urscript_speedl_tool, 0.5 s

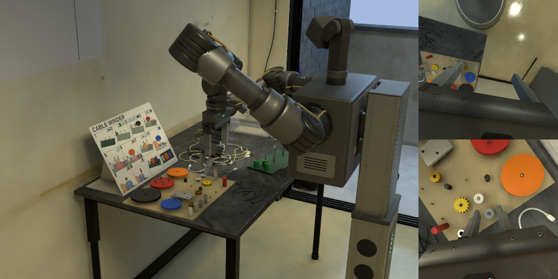R -24 877 2045, -33 91 -27, -64 0 77, 36. L 25 601 1592, 0 100 0, -46 0 -89, 110. Base. Camera 925, 0 34 94, 100 0 0

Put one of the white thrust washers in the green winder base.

speedl(in_tool([-0.012, -0.001, 0.023, 0.00, 0.00, 0.00]), a=5) # right
rq_move(171) # right
speedl(in_tool([0.000, 0.000, 0.000, 0.00, 0.00, 0.00]), a=5) # left
rq_move(0) # left
set_base([0.000, 0.000, 0.000])
